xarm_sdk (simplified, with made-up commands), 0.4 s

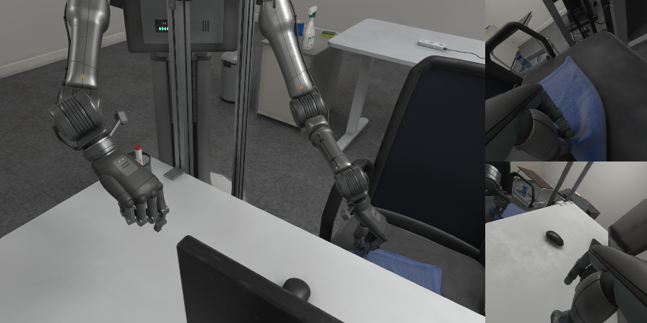R 799 -129 903, 1 1 -100, 62 79 2, 31, tips 18 22 148, 17 90 149, 8 52 88, -12 48 79, -25 46 71. L 680 492 586, -7 -10 -99, -50 -86 12, 0, tips 7 -41 148, 22 -56 148, 8 -53 75, -12 -51 67, -26 -49 60. Camera 1438 -70 1482, -81 18 -56, 18 98 5
right.set_servo_cartesian([798.7, -129.0, 903.2, 179.1, -0.1, 141.8])
right.set_gripper_position(232)
right.move_thumb(17.7, 21.8, 148.3)
right.move_index(17.4, 89.6, 149.2)
right.move_middle(7.6, 51.9, 88.1)
right.move_ring(-11.7, 48.0, 78.6)
right.move_little(-25.2, 46.3, 71.0)
left.set_servo_cartesian([679.8, 491.7, 585.7, 172.9, 0.3, -30.5])
left.set_gripper_position(0)
left.move_thumb(7.2, -41.2, 148.0)
left.move_index(21.7, -55.9, 147.9)
left.move_middle(7.6, -53.4, 74.8)
left.move_ring(-11.9, -51.4, 66.6)
left.move_little(-26.1, -49.4, 60.4)

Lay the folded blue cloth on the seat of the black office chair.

right.set_servo_cartesian([798.5, -129.2, 903.5, 179.1, -0.1, 141.8])
right.move_index(17.2, 89.6, 149.2)
right.move_middle(7.5, 52.6, 87.7)
right.move_ring(-11.8, 47.9, 78.3)
right.move_little(-25.0, 46.5, 70.3)
left.set_servo_cartesian([676.6, 491.9, 595.9, 172.8, 0.2, -10.9])
left.move_thumb(18.7, -59.6, 143.4)
left.move_index(22.3, -45.1, 143.8)
left.move_middle(7.6, -53.9, 75.1)
left.move_ring(-12.6, -51.4, 66.9)
left.move_little(-25.2, -48.5, 60.9)
